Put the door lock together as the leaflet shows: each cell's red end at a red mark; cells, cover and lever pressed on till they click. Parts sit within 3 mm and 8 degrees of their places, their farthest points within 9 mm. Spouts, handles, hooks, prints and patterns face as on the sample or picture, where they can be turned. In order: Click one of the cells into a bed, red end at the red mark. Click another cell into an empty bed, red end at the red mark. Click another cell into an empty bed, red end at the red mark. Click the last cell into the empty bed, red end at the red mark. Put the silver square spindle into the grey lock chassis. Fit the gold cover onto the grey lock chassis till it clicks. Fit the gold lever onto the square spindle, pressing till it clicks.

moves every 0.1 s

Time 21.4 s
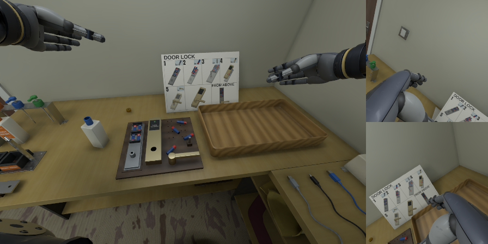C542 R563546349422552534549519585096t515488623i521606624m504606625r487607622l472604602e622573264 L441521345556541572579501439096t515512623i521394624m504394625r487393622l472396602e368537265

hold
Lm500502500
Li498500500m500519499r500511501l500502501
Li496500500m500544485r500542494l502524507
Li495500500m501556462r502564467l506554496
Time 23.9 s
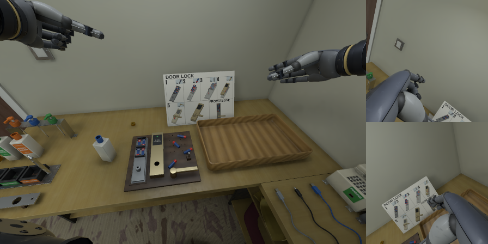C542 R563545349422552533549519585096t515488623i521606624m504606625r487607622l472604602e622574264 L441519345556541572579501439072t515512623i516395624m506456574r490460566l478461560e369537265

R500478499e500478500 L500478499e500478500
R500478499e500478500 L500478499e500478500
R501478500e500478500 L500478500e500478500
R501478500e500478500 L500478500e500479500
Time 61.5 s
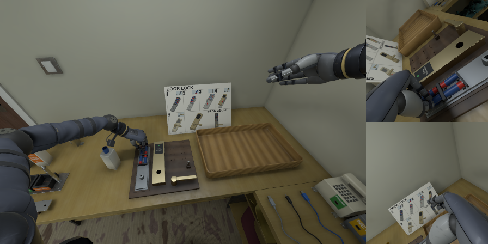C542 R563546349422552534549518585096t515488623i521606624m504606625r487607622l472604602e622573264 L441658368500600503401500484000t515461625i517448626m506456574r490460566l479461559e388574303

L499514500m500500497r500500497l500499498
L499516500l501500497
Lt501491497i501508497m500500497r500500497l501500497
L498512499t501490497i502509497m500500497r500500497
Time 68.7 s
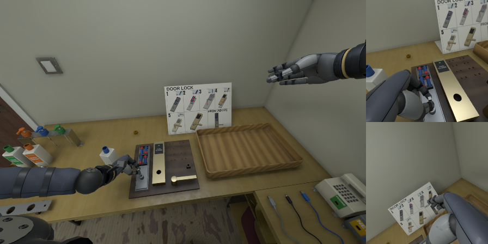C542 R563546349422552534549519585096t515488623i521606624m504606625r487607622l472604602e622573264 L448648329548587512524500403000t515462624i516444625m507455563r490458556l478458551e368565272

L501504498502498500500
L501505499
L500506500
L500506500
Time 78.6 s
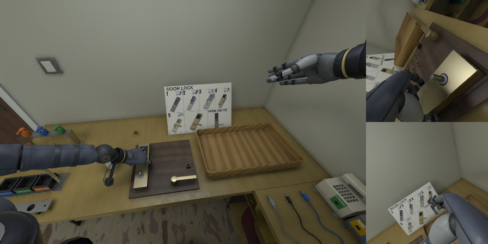C542 R563546349422552534549519585096t515488623i521606624m504606625r487607622l472604602e622573264 L446663346495594534401500484037t512487624i514413624m506455563r490457556l478458551e375570287

Lt502515500i501489501m500501505r500502504l500502504
Lt502511500i501493501m500501506l500501503
Lt502507500i501499500m500500507r500502507l501502506
Li500505500m500500506r500500504l501501503
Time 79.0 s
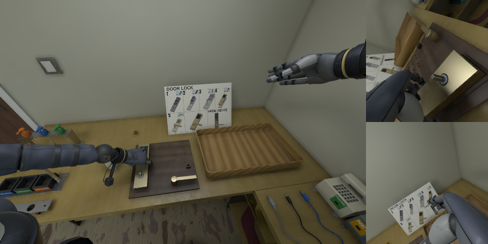C542 R563546349422552534549519585096t515488623i521606624m504606625r487607622l472604602e622573264 L446662346495594534401500484051t515498624i515407625m506456569r490459561l478460555e375570287

L500498500m500500505r500500503l500500502
L500491500m500501504r500500502l500500502
L500483500r500500502
L500476499m500500501r500500502
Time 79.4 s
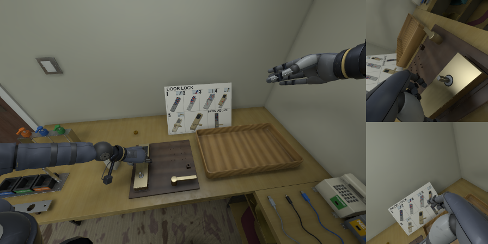C542 R563547349422552533549519585096t515488623i521606624m504606625r487607622l472604602e622573264 L446658346495594534401500484049t515497624i515409625m506457574r490459564l478461558e374568286

L500473499r500500502l500500502
L500477500
L500483501r500501501l501500501
L500491500
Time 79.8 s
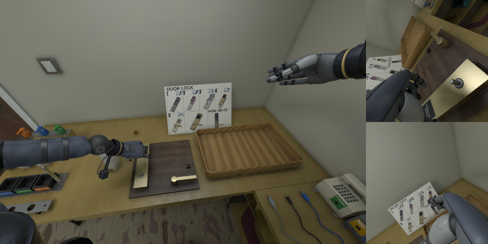C542 R563547349422552534549519585096t515488623i521606624m504606625r487607622l472604602e622574264 L446649346494594534401500484049t515497624i515409625m506456574r490460566l479461559e372565283

hold
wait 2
Li501499501m500500501
Lt500503501i502495501m500499512
Lt500509501i505490501m499488533
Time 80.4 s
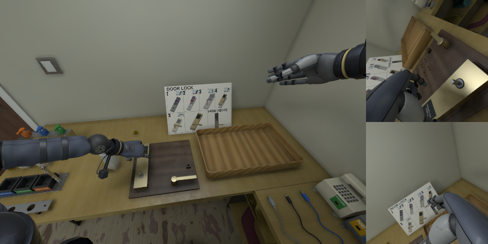C542 R563547349422552534549519585096t515488623i521606624m504606625r487607622l472604602e622574264 L446648346495594534401500484053t515499624i516406626m506457581r490460566l479461559e372565282

Lt500513500i506488499m499459547
Lt500511498i507490498m500445538
Lm501450518
Lm501472502
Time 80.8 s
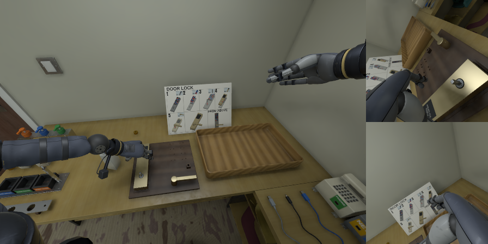C542 R563547349422552534549519585096t515488623i521606624m504606625r487607622l472604602e622574264 L446649346495594534401500484096t515511623i523396625m506401626r490460566l479461559e372565282

Lm501488499
hold
hold
L502495499499498500500t500489501i500506500m500508500
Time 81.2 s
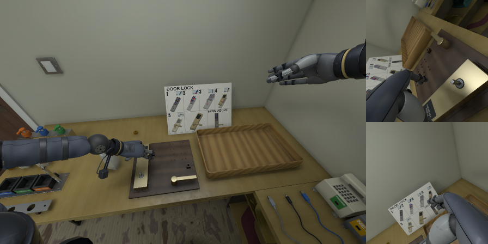C542 R563547349422552534549519585096t515488623i521606624m504606625r487607622l472604602e622574264 L446648345494594534401500483096t515512623i524397625m506394625r490460566l479461559e372565282

L505490498497495499500t500483501i500511500m500513500
L511490495493488498500i500511500m500512500
L516494492489482497500t500487500i500511499m500512500
L521497490486477495500t500486500i500512500m500512500
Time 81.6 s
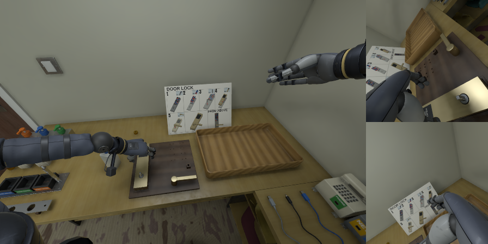C542 R563547349422552534549519585096t515488623i521606624m504606625r487607622l472604602e622574264 L452645343492597521407501464067t515493624i523411625m506410625r490460566l479461559e373565283

L522498489485474494500t500485500i500513500m500512500
L523499488486474492500t500494500i500513500m500512500
L522499488487474490500t500497500i500505500m500510500
L521500487487473489500t500498500i500505500m500505500
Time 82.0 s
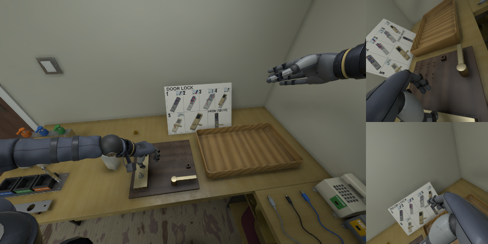C542 R563547349422552533549519585096t515488623i521606624m504606625r487607622l472604602e622574264 L461645337501600500427501432044t515483624i524424625m506424625r490460566l479461559e375568287

L521500487488473488500m500503500e505507506
L521501487490474487500i500502500m500502500e505508505
L521502487491473486500t501484497i499508499m500509498r500500498l500500499
L520503486492473485500t501494500i500503500m500503500r500499500l500501500
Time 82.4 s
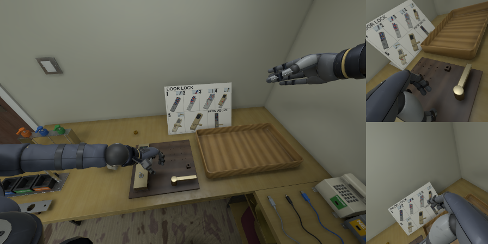C542 R563547349422552533549519585096t515488623i521606624m504606625r487607622l472604602e622573264 L471645331523597490459500409030t515474623i523430625m506430624r490460565l479461559e377572289

L520504485494474485500t500502500i500499500m500499500r500500501
L519507486496475485500r500500501l500500501
L518510487497478486500
L512512491498484490500
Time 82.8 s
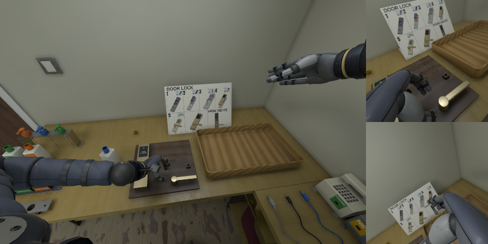C542 R563546349422552533549519585096t515488623i521606624m504606625r487607622l472604602e622573264 L480648326545589496491500400038t515480624i523427625m506427625r490460566l479461560e379581289

L507513495499491494500
L503510498
L501504499500499499500
hold
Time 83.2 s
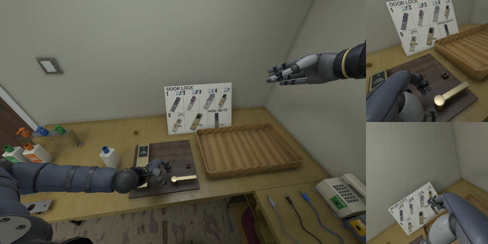C542 R563546349422552533549519585096t515488623i521606624m504606625r487607622l472604602e622573264 L481651325549587498497500400039t515480624i523426625m506427625r490460566l479461560e381586288

hold
L505505500500500502500
L511511500
L513514500500500502500e514514510
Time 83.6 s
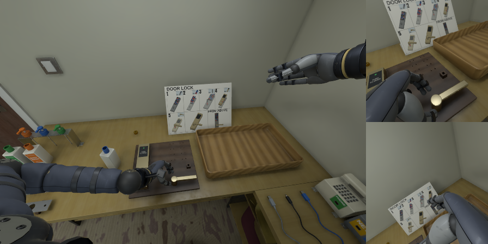C542 R563546349422552534549519585096t515488623i521606624m504606625r487607622l472604602e622573264 L484654325547588498497499400039t515480624i523426625m506427625r490460566l479461560e383589290

L511514500e513511509
L508512500500499501500e510510506
L505509499t500496500i500503500m500503500e506508502
L502505499i500504500m500504500
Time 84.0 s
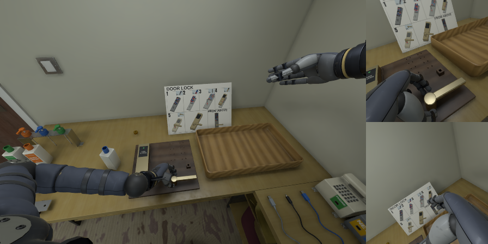C542 R563546349422552534549519585096t515488623i521606624m504606625r487607622l472604602e622573264 L487659325546589498498499400036t515479624i523428625m506428625r490460566l479461560e387593293

L501502500
Lt500497500i500504500m500504500
Lt500497500i500504500m500504500
Li500504500m500504500
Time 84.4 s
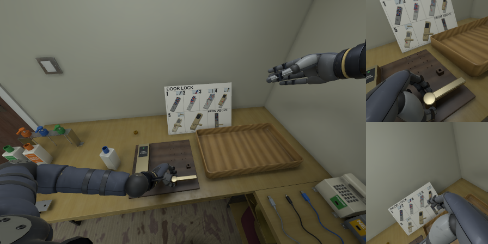C542 R563546349422552533549519585096t515488623i521606624m504606625r487607622l472604602e622573264 L487659325546589498498499400027t515475624i523433625m506433625r490460566l479461560e388594293

Lt500497500i500504500m500504500
Lt500497500i500504500m500504500
Lt500501500i500499500m500504500
Lt500495499i500502499m500502499
Lt501484496i499507498m500506497r500500497l500500498
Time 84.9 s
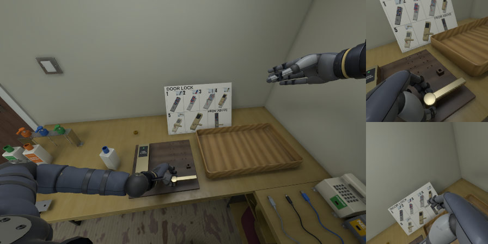C542 R563546349422552533549519585096t515488623i521606624m504606625r487607622l472604602e622573264 L487659325546589498498499400024t515474624i524435625m506436625r490460566l479461560e388593293

L500499499t502479494i499510497m500508496l501500497
L500492500t502481495r500500497
L500483501i499510497m499509496r500500497l501499497
L499478501t502480494i498511497m499510496r500500497
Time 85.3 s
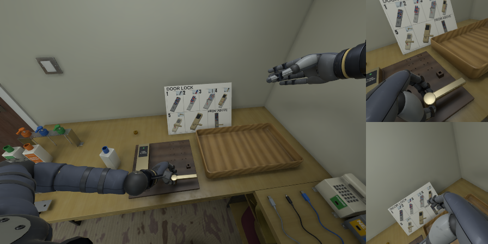C542 R563546349422552533549519585096t515488623i521606624m504606625r487607622l472604602e622573264 L487655325546589498498499400021t515472624i524435625m506436625r490460562l479460556e387592293

L498477500t502479493m499511496r500500497l500500498
L492474501r500500497l500500498
L483472502501500499500t502478493i499512497l500500498
L469477504501500498500t502477492i499513496m500512495r500499497l500499498
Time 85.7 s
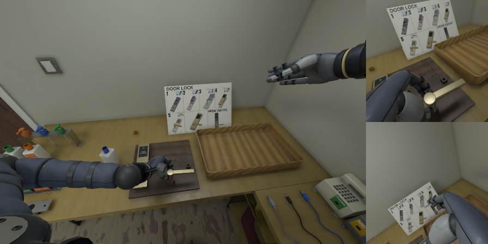C542 R563547349422552533549519585096t515488623i521606624m504606625r487607622l472604602e622573264 L482644326546589499498500400021t515472624i524435626m506436625r491460559l479460553e382585291

L458485505500500497500t503474491i498514495m500513494l500499498
L451492505500500497500
L450496505501500497500r499499499l500499499
L451499505501500497500l500499499
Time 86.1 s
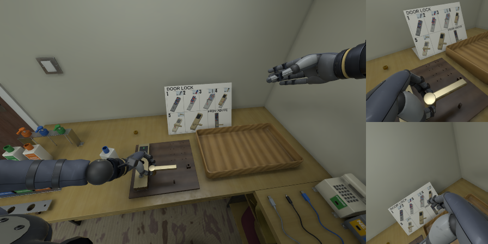C542 R563546349422552533549519585096t515488623i521606624m504606625r487607622l472604602e623573264 L462641328550587500498501400021t514472624i524436625m506436625r490459557l478459552e370569277

L455501505500500497500
L465503504500500498500r500498499
L477504502500500498500
L489503501
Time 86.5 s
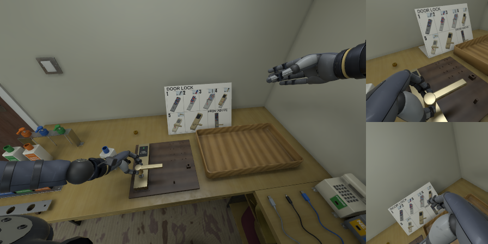C542 R563546349422552533549519585096t515488623i521606624m504606625r487607622l472604602e622573264 L449642329553585500498501400021t514472624i524436625m506436625r490457556l478458551e367559268

hold
hold
hold
L500500500500499500500
L501502501499497500500
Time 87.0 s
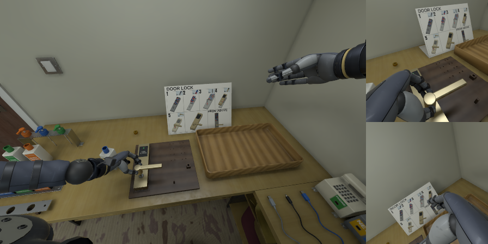C542 R563546349422552534549519585096t515488623i521606624m504606625r487607622l472604602e622573264 L448643329553585500499501400021t514472624i524436625m506436625r490457556l478458551e366558268

L501504501498497500500
L501505501
L500505500
L500505499
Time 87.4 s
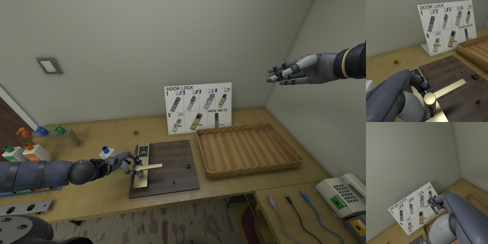C542 R563546349422552533549519585096t515488623i521606624m504606625r487607622l472604602e622573264 L449645330553585500501499400021t514472624i524436625m506436625r490457556l478458551e367560269

L500505499
L500505500
L500506500
L500506500
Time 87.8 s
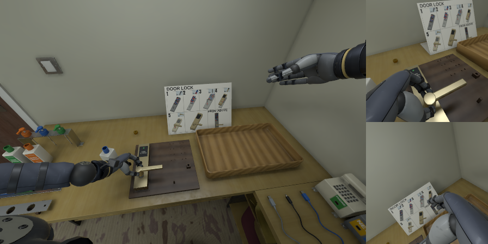C542 R563546349422552534549519585096t515488623i521606624m504606625r487607622l472604602e622573264 L449647329553585500501499400021t514472624i524436625m506436625r490457556l478458551e367561270

L500505500
L500505500t505474490
L500505500
L500505500
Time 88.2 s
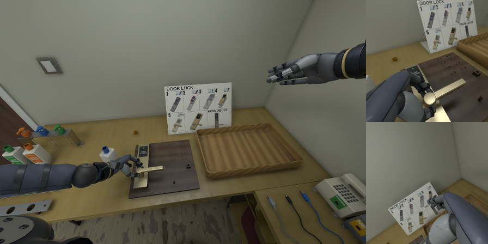C542 R563546349422552534549519585096t515488623i521606624m504606625r487607622l472604602e622573264 L449650330553585500501499400021t516472624i524435625m506436625r490457556l478458551e367563271

L500504500t502485496i499508498m500508497
Lt499499500i500501500m500501500
L500499500t499502500i500499500m500499500
L500498500t499503500i500498500m500497500
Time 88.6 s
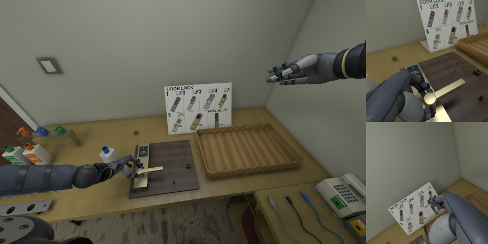C542 R563546349422552534549519585096t515488623i521606624m504606625r487607622l472604602e622573264 L449651330553585500501499400024t515474624i524434626m506435625r490457556l478458551e368563272

L500498500t500503500i500497500m500496500
Lt500504500i500495500m500494500r500501502l500501501
Lm500495500r500502504l501502503
Lr500503505l500501504
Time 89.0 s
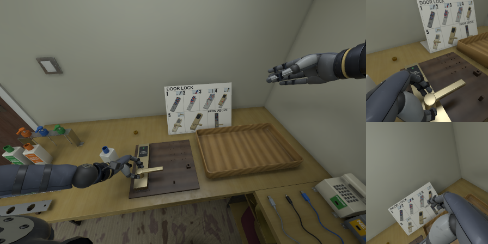C542 R563546349422552534549519585096t515488623i521606624m504606625r487607622l472604602e622573264 L449650330553585500501499400033t515477624i524430626m506429625r490458558l478459552e367563271

Lr500501506l500500504
L500497500500500502500l500501502
L501493500500500504500r500499504l500500502
L502489500500500507500t500495500i500506500m500505500r500500503l501501504
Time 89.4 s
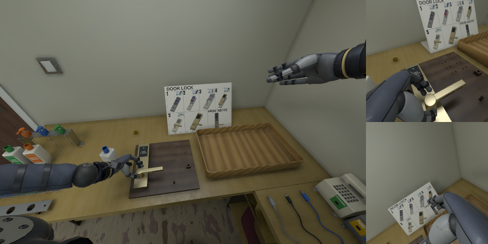C542 R563546349422552534549519585096t515488623i521606624m504606625r487607622l472604602e622573264 L449649330551586500501499400035t515478624i524429626m506428625r490459564l478460556e367563271

L502488499501500510500
L502489499500500511500i500506500m500505500
L502492499500500512500t500497500i500506500m500505500
L502496499500500512500t500497500i500506500m500505500
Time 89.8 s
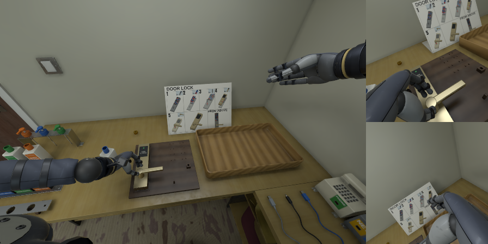C542 R563546349422552534549519585096t515488623i521606624m504606625r487607622l472604602e622573264 L449645330536593500501500400023t515473624i524436626m506434625r490459566l479461560e368563272

L503498499500500512500t500497500i500506500m500505500
L502499500500500510500t500496500i500506500m500505500
L502500500500500508500t500496500m500505500
L501501500500500505500t500496500m500505500
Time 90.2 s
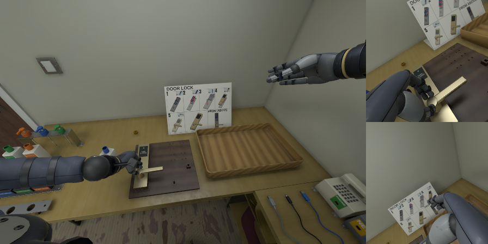C542 R563546349422552534549519585096t515488623i521606624m504606625r487607622l472604602e622573264 L449644329522598500502500400012t515469624i524443626m506440625r490459566l479461560e369567276

L501502500t500496500
L500504500t500496500
L500507499t500496500
L500508499t500498499i499502499m500502499
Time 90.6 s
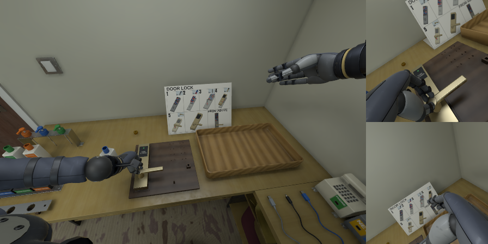C542 R563546349422552534549519585096t515488623i521606624m504606625r487607622l472604602e622573264 L449646330520598501501500400005t515465624i524444626m506445624r490459566l479461560e370568277

L499511499t501491497i499505498m500504499r500500498l500500498
L499513498t502484494i498509497m499507498r500500497
L499516498t503475490i498511495m499510496l501500497
L499517497t503477489i498511495m499511496r500500497l501500497
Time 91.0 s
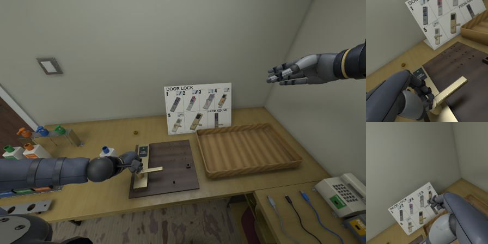C542 R563547349422552534549518585096t515488623i521606624m504606625r487607622l472604602e622574264 L449647331520598502501502400000t516456621i523449624m506449621r490459563l479461557e370569278

Lt503481490i498510495m500509497r500500497
Lt502485493i497510496m500507499l500500498
Lt502487494i497508497m499506500r500500497l500500498
Lt501489495i497507497m499505500l500500498
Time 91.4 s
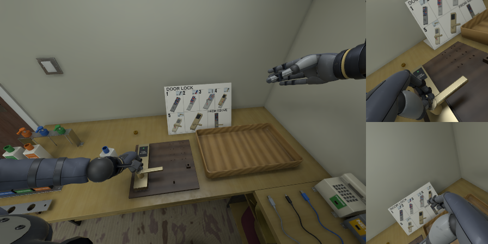C542 R563547349422552534549518585096t515488623i521606624m504606625r487607622l472604602e622574264 L449647331520598502501502400000t517454620i523448625m507450620r490460560l479461555e370569278

L499509496t501491496i498505497m499503501
L499497497499500500500t500505501i500495500m500492504r500500502l500500502
L499481498500500500500t499522504i502482501m501479505r500500504l500500504
L500462501t499528504m500480503l500501503
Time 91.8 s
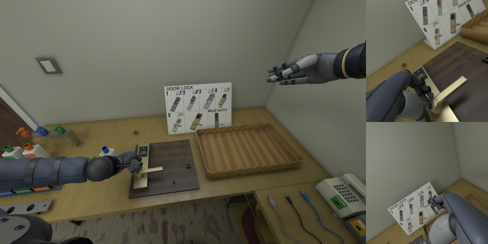C542 R563546349422553533549519585096t515488623i521606624m504606625r487607622l472604602e622573263 L449644330519598502501502400002t516460622i523442625m506442624r491460561l479461555e370567276

L501451501501500500500i500481501m500481502l500500502
L502450500m500490500r500500502l500500502
L501456500i499494500
L500467501r500500502l500500502
